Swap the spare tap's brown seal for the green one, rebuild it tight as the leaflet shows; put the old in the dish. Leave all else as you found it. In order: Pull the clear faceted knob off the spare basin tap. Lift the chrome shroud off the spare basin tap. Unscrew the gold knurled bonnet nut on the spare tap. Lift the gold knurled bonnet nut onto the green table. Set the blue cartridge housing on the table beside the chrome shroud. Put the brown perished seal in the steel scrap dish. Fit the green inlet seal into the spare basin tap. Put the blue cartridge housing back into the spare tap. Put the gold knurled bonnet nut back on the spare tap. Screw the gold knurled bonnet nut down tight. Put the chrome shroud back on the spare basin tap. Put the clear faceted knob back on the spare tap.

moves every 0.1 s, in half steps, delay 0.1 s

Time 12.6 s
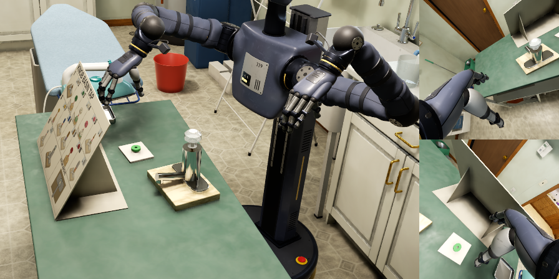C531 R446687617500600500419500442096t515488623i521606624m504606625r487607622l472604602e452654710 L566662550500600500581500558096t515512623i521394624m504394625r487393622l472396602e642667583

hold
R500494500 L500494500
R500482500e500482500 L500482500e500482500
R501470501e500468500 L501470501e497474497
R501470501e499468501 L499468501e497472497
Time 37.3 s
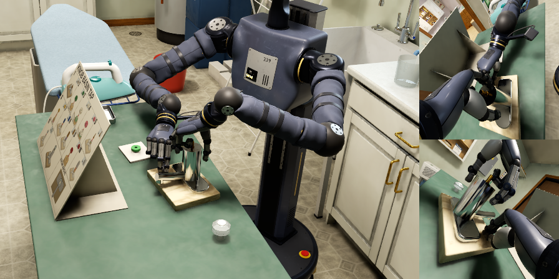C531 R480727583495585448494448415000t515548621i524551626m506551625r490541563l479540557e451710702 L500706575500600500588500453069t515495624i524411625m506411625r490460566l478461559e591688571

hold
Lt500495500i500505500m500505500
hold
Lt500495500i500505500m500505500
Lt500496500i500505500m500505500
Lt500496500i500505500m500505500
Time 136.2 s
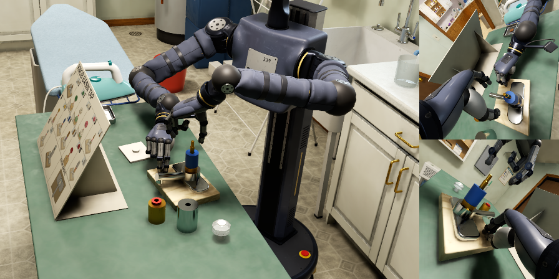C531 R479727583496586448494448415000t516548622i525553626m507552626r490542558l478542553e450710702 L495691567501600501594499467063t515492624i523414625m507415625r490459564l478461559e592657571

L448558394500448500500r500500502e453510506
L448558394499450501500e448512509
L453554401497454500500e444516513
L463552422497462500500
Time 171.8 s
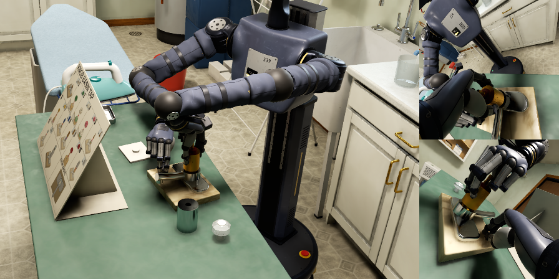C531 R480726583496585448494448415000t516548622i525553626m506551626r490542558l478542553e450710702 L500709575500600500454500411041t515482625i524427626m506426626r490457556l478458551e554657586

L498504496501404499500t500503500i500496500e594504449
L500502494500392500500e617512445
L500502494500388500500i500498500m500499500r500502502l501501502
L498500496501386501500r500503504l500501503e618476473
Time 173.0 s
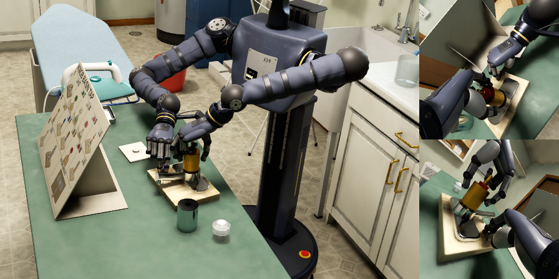C531 R480726583496585448494448415000t516548622i525553626m506551626r490542558l478542553e450710702 L500709575500600500600500504049t514486625i524422626m506422626r490460565l478460558e597633580

L498502496500450500500l501500501e466444542
L498502496501448499500e474472525
L498504496500444500500l501501501e476484516
L496504496500442500500e478498506
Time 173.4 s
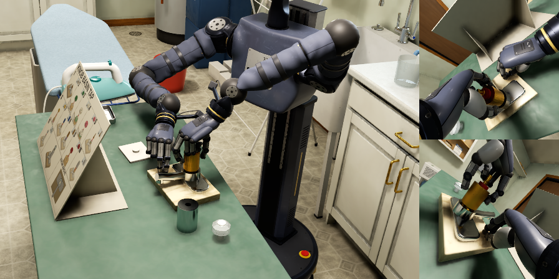C531 R480726583496585448494448415000t516548622i525553626m506551626r490542558l478542553e450710702 L500709575501600500589499546049t514486625i524422626m506422626r490460566l479460559e590620589

L496502496500436500500e479514494
L498504496500416500500e467536480
L497502494500396500500e450556472
L497502494500388500500e430558481
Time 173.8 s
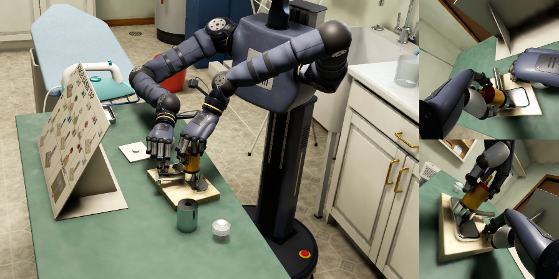C531 R480726583496585448494448415000t516548622i525553626m506551626r490542558l478542553e450710702 L500709575500600500558500581049t514486625i524422626m506422626r490460566l479461560e585624588

L497504497501386499500
L499504499501386499500
L497504500501388499500e417538521
L499504499501388499500
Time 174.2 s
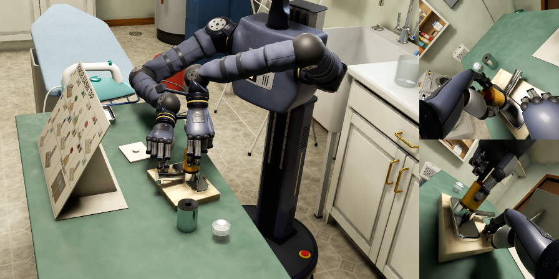C531 R480726583496585448494448415000t516548622i525553626m506551626r490542558l478542553e450710702 L500709575500600500466500594049t514486625i524422626m506422626r490460566l479461560e564635589

L500506497501388499500
L497504497500388500500e437542523
L497504497500402500500
L497502497501446499500
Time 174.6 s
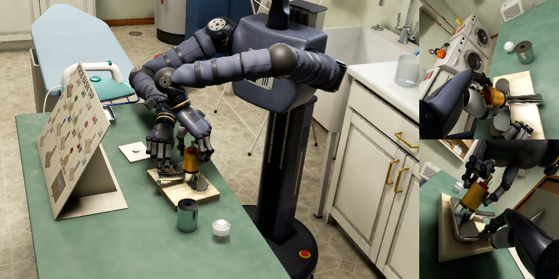C531 R480726583496585448494448415000t516548622i525553626m506551626r490542558l478542553e450710702 L500709575500600500407500537049t514486625i524422626m506422626r490460566l479461560e551645593

hold
L498502496500498500500
hold
hold
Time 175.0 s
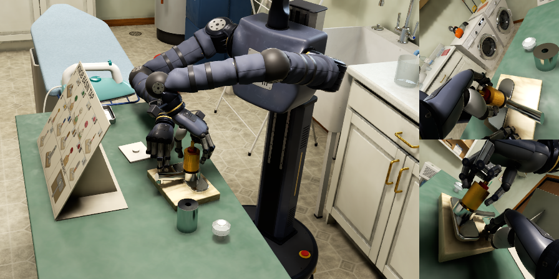C531 R480726583496585448494448415000t516548622i525553626m506551626r490542558l478542553e450710702 L500709575500600500402500522049t514486625i524422626m506422626r490460566l479461560e550646593

L498504496500508500500t501495500i500506500m500505500
L498504496500516500500
L498502496501528501500t500495500m500505500e511480500
L498502496501544501500t500496499i499502499m500501499l500500499
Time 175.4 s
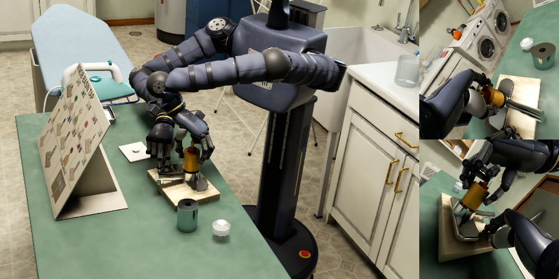C531 R480726583496585448494448415000t516548622i525553626m506551626r490542558l478542553e450710702 L500709575500600500404500528043t515483625i524426626m506425626r490460566l479461560e551645593

L498504496500570500500t501482496i499508498m500507497r500500498l500499498
L498504496500592500500t502469491i498514496m499514495r500500497l501500497
L498502496500602500500t502466489i498516496m499516495l501500497
L498502496500606500500i498517496m500516495r500500497l501500497e575484464
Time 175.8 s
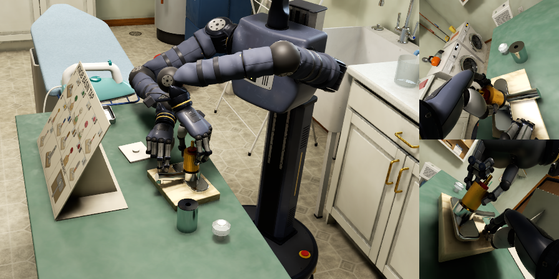C531 R480726583496585448494448415000t516548622i525553626m506551626r490542558l478542553e450710702 L500710575500600500437500578037t516480624i524428625m506427624r490460564l479461558e562637589

L500502494500606500500t501469491i499515497m500514496r500500497
L500502494500604500500t500474493i499513498m500512497l500500498
L500502494500604500500t499480495i499510498m500509498r500500497l500500498e592500466
L498502496501606499500t498485497i499507498m501506498l500500498
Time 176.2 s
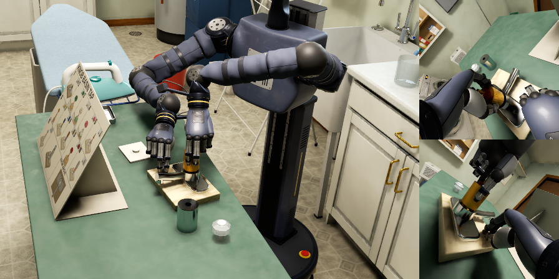C531 R480726583496585448494448415000t516548622i525553626m506551626r490542558l478542553e450710702 L500709575500600500503500600037t516480624i524429625m506428625r490460561l479461555e575636583

L498502496503606500500t498489498i499505499m501504499r500499497l500499498e595524469
L500504494501604501500t498492499i499504499m500503499r500499497l500499498
L500502494501592501500t498495499i499503499r500499498e569532479
L500502494501580501500t498494499r500499499l500499499
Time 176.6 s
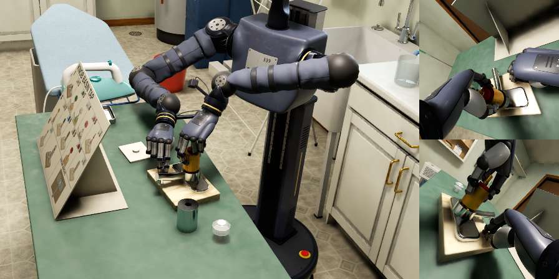C531 R480726583496585448494448415000t516548622i525553626m506551626r490542558l478542553e450710702 L500709575501600500579500561039t515481624i524427625m506426625r490459558l479460552e597642575

L498504493501576501500t499490498i499506499m500506498r499498500
L498502493501574501500t499484497i499508499m500509498
L497502494501572501500t500477495i499512498m500512497r500499499e511564483
L497502494503574500500l500499500
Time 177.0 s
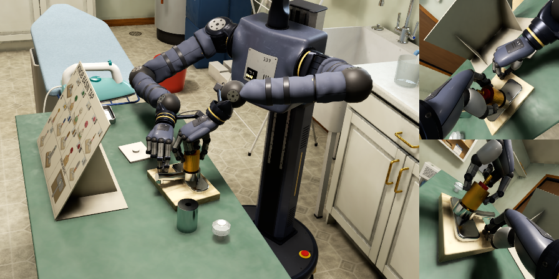C531 R480726583496585448494448415000t516548622i525553626m506551626r490542558l478542553e450710702 L500709575500600499600500508038t515481624i524428625m506427625r490457557l478459552e602653572

L498502493503578500500t500478495i499510498m500510497
L497504494503582500500t500483496i499509498m500508497l500499499
L497504494501592499500t499487498i499506499m500506499
L497502494501600499500t499490498i499505499m500505499
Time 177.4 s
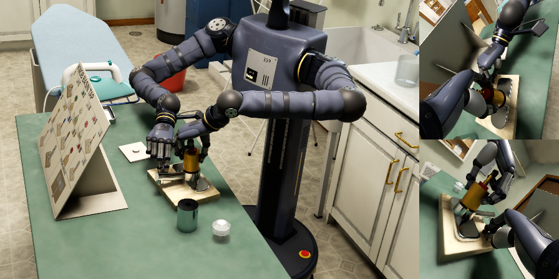C531 R480726583496585448494448415000t516548622i525553626m506551626r490542558l478542553e450710702 L500710575500600499590500457038t515480624i524428625m506427625r490457556l478458551e598661570

L497504494503604500500t498492498i499504499m501504499e403520513
L497504494503606500500t498493499
L497504494501606499500t498492499m500505499l501501501
L497504497500604497500t499488498i499507499m500507498e387496545
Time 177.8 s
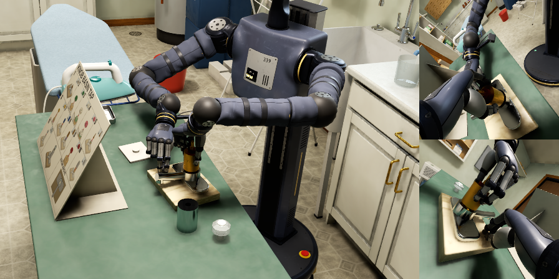C531 R480726583496585448494448415000t516548622i525553626m506551626r490542558l478542553e450710702 L500710575499600500533500406039t515481624i524427625m507426625r490457556l478458551e579667573

L497502497500588497500t499483496i499510498m500510497
L497502497500566497500e432486538
L497504497500552497500t499484497i499508499m500509498e447466536
L497504497500548497500t499485497m500508498l500499500e452450540
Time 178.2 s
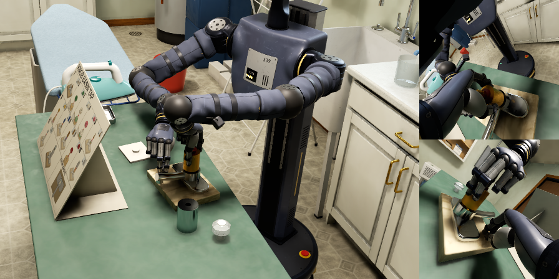C531 R480726583496585448494448415000t516548622i525553626m506551626r490542558l478542553e450710702 L500710575499600500464500407038t515481624i525428625m507427625r490457556l478459551e557663583

L497502497501538499500e463454537
L497502497500518500500t500486498i499506499m500506499
Lt499488498i499505499m500505499
Lt499490499i499504499
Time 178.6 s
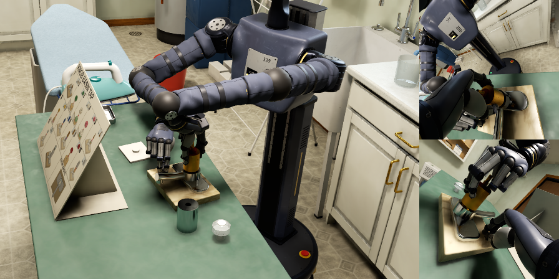C531 R480726583496585448494448415000t516548622i525553626m506551626r490542558l478542553e450710702 L500710575500600500445500416038t515481624i524428626m507427625r490457556l478458551e553657588

Lt499492499i499503499m500504499
Lt499493499m500503499l500501500
Lt499495499i499502499m500502499r500500501
L497502497501492499500t500498500i500501500m500501500r500500501l500500501
L497502497501480499500t500501500i500499500m500499500r500500499l500499500
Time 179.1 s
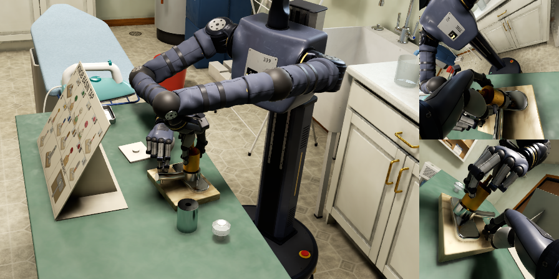C531 R480726583496585448494448415000t516548622i525553626m506551626r490542558l478542553e450710702 L500710575500600500447500415040t515482624i524428625m507426625r490457557l478459551e553657588

L497502497500460500500t500502500i500498500m500498500r500500499
L498504496500436500500t500503500i500497500m500496500
L500504494500416500500t501504500i500496500m500495500
L500504494500402500500e603512446
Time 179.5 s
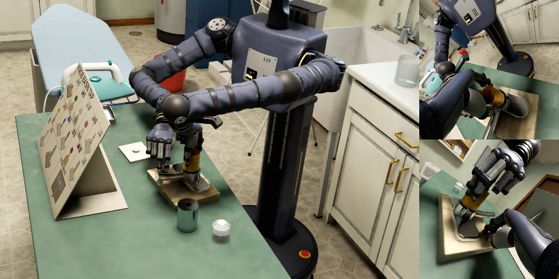C531 R480726583496585448494448415000t516548622i525553626m506551626r490542558l478542553e450710702 L500710575501600499490500401047t514485625i524424625m507423625r490457556l478458551e564656581

L498500496501396501500t500501500i500497500r500500503l500500502
L497500494500394503500t500499500r500501504l501502503
L496500496499394501500r500500505l501503506
L497502497501396501500i499499500r500501504l501502504e593466491
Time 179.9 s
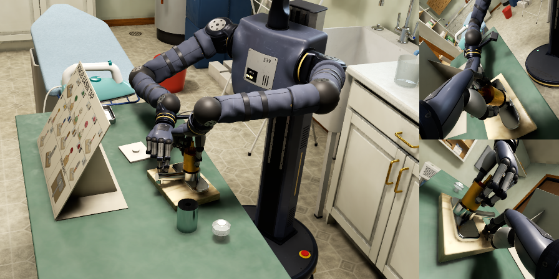C531 R480726583496585448494448415000t516548622i525553626m506551626r490542558l478542553e450710702 L500710575501600499556499417050t515486625i524422625m507421625r490458559l478459554e582657573

L498502496501402501500r499500503
L498502496500406500500l500500502e551436515
L498502496499414501500r500500502
L497502497500424503500r500500502l500500502e503410538
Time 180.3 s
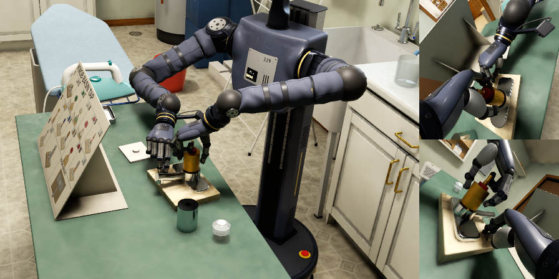C531 R480726583496585448494448415000t516548622i525553626m506551626r490542558l478542553e450710702 L500710575501600500597499476050t515485625i523421625m507421625r490458563l478460558e598647573

L496504499501430501500
L496502496501436499500r500501501l501500501
L498500496501442499500r500501501e458426554
L498502496500444500500e469458536
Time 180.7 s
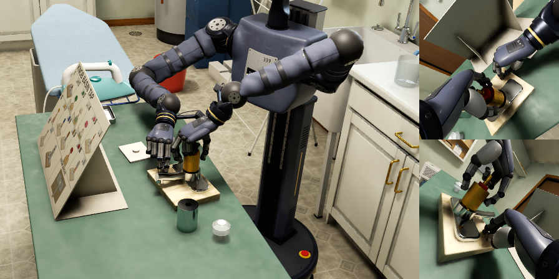C531 R480726583496585448494448415000t516548622i525553626m506551626r490542558l478542553e450710702 L499710575500600500596500527050t515485625i523421625m507421625r490459565l478460559e594626584

L498504496500444500500r500501501e471476525
L497502494500436500500e472492512
L496502496500424500500e470512497
L496504496500414500500e464530486
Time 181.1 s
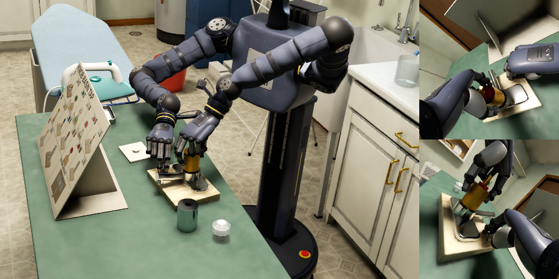C531 R480726583496585448494448415000t516548622i525553626m506551626r490542558l478542553e450710702 L500710575500600500574500567050t515485625i523421625m507421625r490460566l479460559e588620590

L497502494500404500500e451546479
L498502496500396500500e440560477
L497504497503394500500e428552493
L499506499503396500500
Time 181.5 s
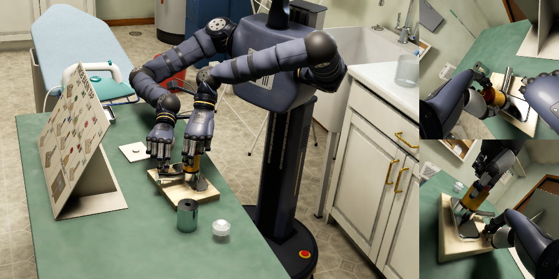C531 R480726583496585448494448415000t516548622i525553626m506551626r490542558l478542553e450710702 L500709575500600500509500600050t515486625i523421625m507421625r490460566l479460559e578629586

L499504499501396499500e420536518
L499504499501396499500
L499506499501396499500
L499504499501412499500
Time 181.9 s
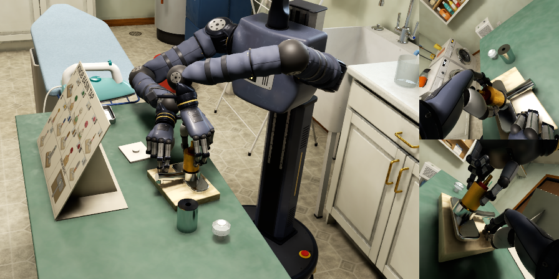C531 R480726583496585448494448415000t516548622i525553626m506551626r490542558l478542553e450710702 L500709575499600500435500576050t515486625i523421625m507421625r490460566l479460559e562637589

L497504497501454499500e472516512
L498502496500488500500
hold
hold
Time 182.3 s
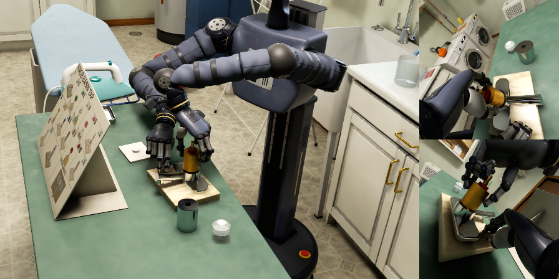C531 R480726583496585448494448415000t516548622i525553626m506551626r490542558l478542553e450710702 L500709575500600500415500553050t515486625i523421625m507421625r490460566l479460559e555642592

L497504494501506499500t500495500i500505500m499505500
L497504494501514499500
L498504496500526500500t500495500m500505500
L498502496500542500500t500501500i500504500m500505500
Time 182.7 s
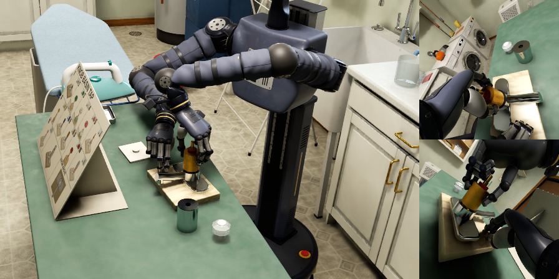C531 R480726583496585448494448415000t516548622i525553626m506551626r490542558l478542553e450710702 L500710575500600500422500562042t515483625i523426625m506426625r490460566l479460559e556641591

L498502496500566500500t500491499m500504499r500500499
L498502496501584501500t501475494i499511498m500510497r500500497l500500498e556470481
L498502496501592501500t503460486i498517495m500516493
L498502496500594500500t502463487r500500497l501500497
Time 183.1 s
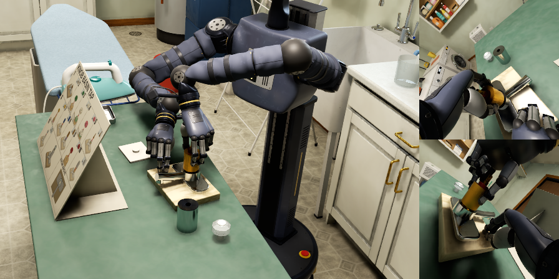C531 R480726583496585448494448415000t516548622i525553626m506551626r490542558l478542553e450710702 L500710575500600500461500592038t516481624i523428625m506428625r490460564l479460558e563637589

L500502494500594500500t502462486i498517495m499517493r500500497e578488472
L498502493500594500500t502464487m499516494l501499498
L498502493500594500500t501468489i499514496m500514495r500500497l500500498
L498502493501594501500t500474492i499511497m501511496l500500498e585518470
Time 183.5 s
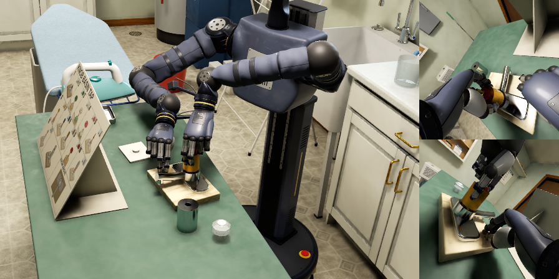C531 R480726583496585448494448415000t516548622i525553626m506551626r490542558l478542553e450710702 L500710575501600500540500591037t517479624i523428625m505428625r490460561l479460555e584636580

L498502493501594501500t499479494i499509498m501509497r500499497l500500498
L497502494500592500500t499482496i499508499m500507498r500499497l500499498
L497502494501584501500t498483496i499508499l500499498
L497500494501576501500t498482496r500499498l500499498
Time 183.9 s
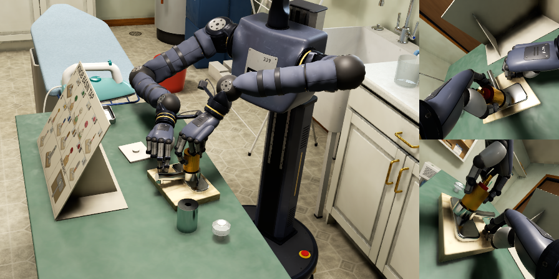C531 R480726583496585448494448415000t516548622i525553626m506551626r490542558l478542553e450710702 L500710575501600500589500545038t518480624i523427625m505427625r490459558l478459553e599642575

L497502494501574501500t497479495i499510498m501509497
L496502496501572501500t496474493i499514497m501512497r500499499l500499499e514558483
L496500496500572500500t494470491i499516496m501513496r499498499e502578480
L498502493500580500500t491471491i499513497e485592481
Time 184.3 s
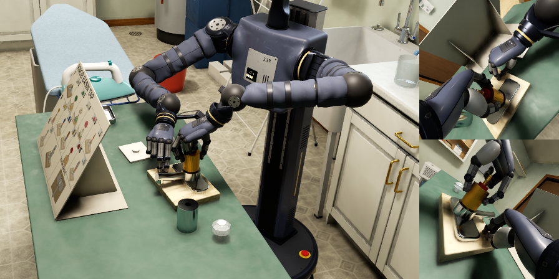C531 R480726583496585448494448415000t516548622i525553626m506551626r490542558l478542553e450710702 L500710575500600500600500500036t523479624i523428625m506428625r490458556l478458551e602650572

L498502493500586500500t488474492i499512497m501511496
L498502496501560501500t484477493i499511497m501510497
Lt479480494i500511497m501509497
L497500492500506500500t480484495i500506499m501506498
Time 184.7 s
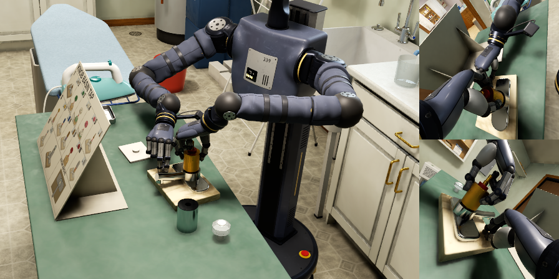C531 R480726583496585448494448415000t516548622i525553626m506551626r490542558l478542553e450710702 L500710576499600500589501454033t527477624i523430625m506428625r490457556l478458551e598665570

Lt481487496i500504499m501505498
Lt489491498i500503500m501504499
L495500487500502497500t495496500i500501500m500502500
Lt501500500i500499500m499500500
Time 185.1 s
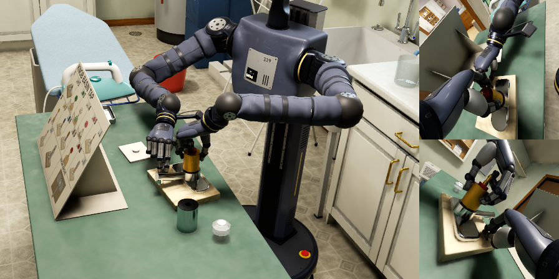C531 R480726583496585448494448415000t516548622i525553626m506551626r490542558l478542553e450710702 L500710576499600501589501454034t526477624i524430625m506427625r490457556l478458551e598665570

Lt500502500i500498500m500499500
L495500490t499503500i500497500m500498500
L497498492t498504500i500497500m500496500
L497496494t493512500i499488500m500489500r500501502l500500502
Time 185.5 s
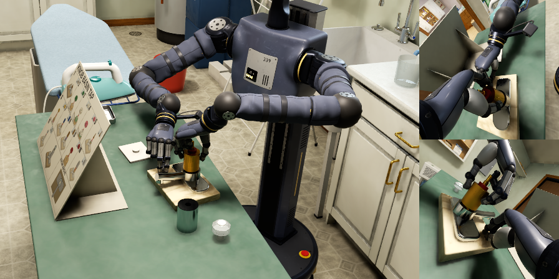C531 R480726583496585448494448415000t516548622i525553626m506551626r490542558l478542553e450710702 L499709575500600500588500453041t527481624i524426625m506425625r490457556l478458551e597664570

L498478496t490518500i499480500m500485500r500502506l501502505
L500454497t491514500i499485500m501488500r500501504l501503505
L497430497t494507500i500494500r500501503l501502505
L497420494t497501500r500502504l500500503e493460507
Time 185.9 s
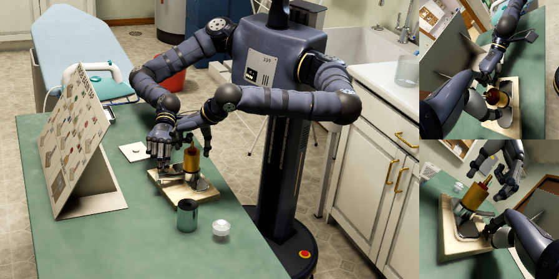C531 R480726583496585448494448415000t516548622i525553626m506551626r490542558l478542553e450710702 L500699575500600500588500453072t517497624i523409625m506410625r490459561l479461556e597661570

L498438482500494500500t498500500l500500502
L499466463500484500500l500500502
L498500435501468499500r500500502
L497528407501450499500
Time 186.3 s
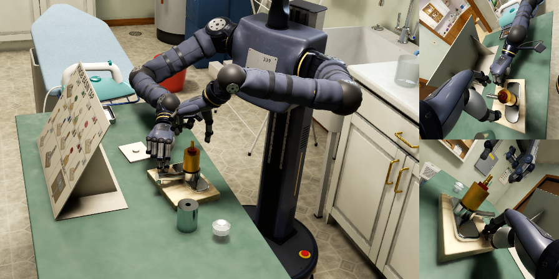C531 R480726583496585448494448415000t516548622i525553626m506551626r490542558l478542553e450710702 L499690568500600500594500465072t516497624i524410625m506410625r490461565l478461559e597656571

L498546385500440500500r500499501
L500552374500434500500r500499501e501504499
L499552378499436499500
L498544391497442500500
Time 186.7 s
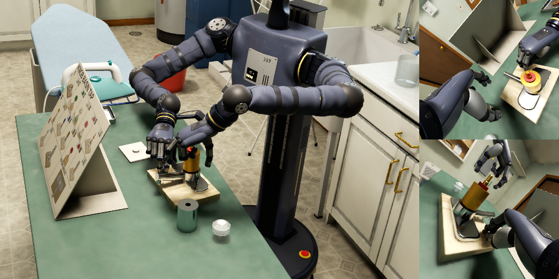C531 R480726583496585448494448415000t516548622i525553626m506551626r490542558l478542553e450710702 L499700542500600501599500512072t516497624i524410625m506410625r490460566l478461559e597657571

L497542418499454501500
L498542443500468500500
L497548465499482499500
L497550480
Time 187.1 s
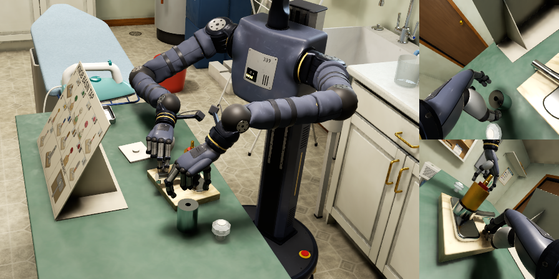C531 R480726583496585448494448415000t516548622i525553626m506551626r490542558l478542553e450710702 L499707530500600501593500536072t516497624i524410625m506410625r490460566l478461559e594659571

L498536490
L498516493
hold
hold
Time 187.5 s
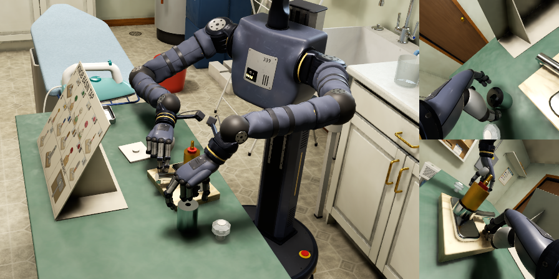C531 R480726583496585448494448415000t516548622i525553626m506551626r490542558l478542553e450710702 L499713528500600500593500537072t516497624i524410625m506410625r490460566l478461559e593663570

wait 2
L497516497t499494500i500505500m500505500
L499530499
L499536499t500494500i500505500m500505500e499506499
L497532497t500495500i500505500m500505500
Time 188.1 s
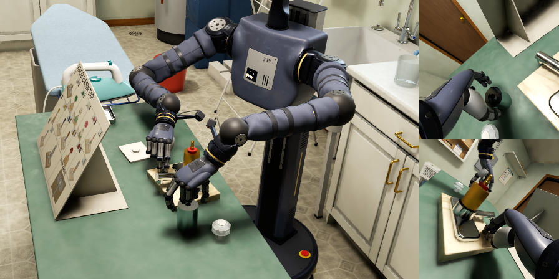C531 R480726583496585448494448415000t516548622i525553626m506551626r490542558l478542553e450710702 L499717528500600500593500537063t515492624i524414625m506414625r490460566l478461559e593664570

L497526497t500495500i500505500m500505500
L498522496t500495500i500505500m500505500
L498512496t500496500i500505500m500505500
Lt500496500i500505500m500505500
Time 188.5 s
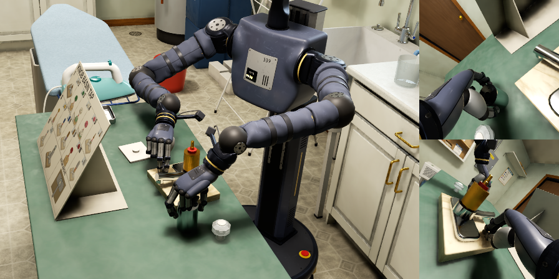C531 R480726583496585448494448415000t516548622i525553626m506551626r490542558l478542553e450710702 L499721528500600500593500537052t515487624i524420625m506420625r490460566l478461559e593665570

Lt500501500i500505500m500505500
Lt500499500i500501500m500501500
Lt501493500i500502500m500502500r500500499
Lt501486499i499503500m500503499r500500497l501500498
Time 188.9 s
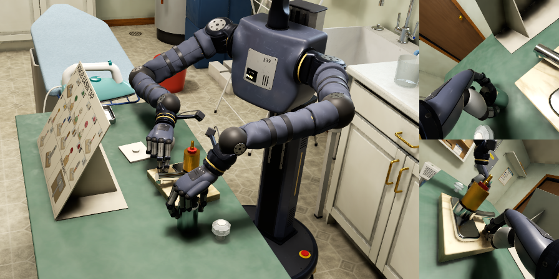C531 R480726583496585448494448415000t516548622i525553626m506551626r490542558l478542553e450710702 L499721528500600500593500537050t515488624i524423625m506423626r490460566l478461559e593665570

L497502497t501484498i499506499m500506498
L497496497i499507499r500500497l501499497
L498478496t501485498i499509499m500509498r500500497
L499456499l501500498
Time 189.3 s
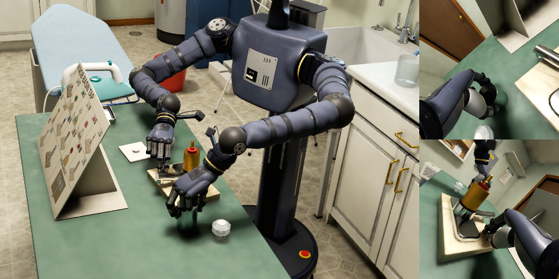C531 R480726583496585448494448415000t516548622i525553626m506551626r490542558l478542553e450710702 L499721529500600500593500537047t515484624i524422625m506423625r490460563l479460557e593665570

L497432506r500500497l500500498
L498418517500502500500l500500498
L498426531500518500500e510466504
L497440547501534499500t500485498r500499497l500499498e510478504
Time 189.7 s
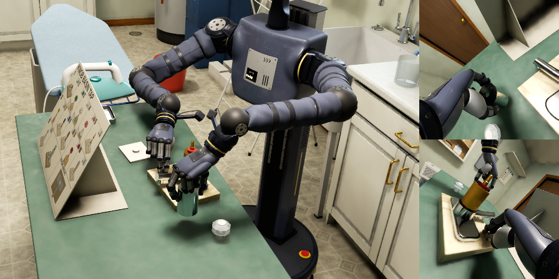C531 R480726583496585448494448415000t516548622i525553626m506551626r490542558l478542553e450710702 L499704532500600499594500535047t515485625i524422626m506423625r490460560l479460554e595658571

L497442571501546499500e513482504
L497440593503554500500e511484502
L498436602503558500500r500499499l500499498e504482504
L496436603501558499500
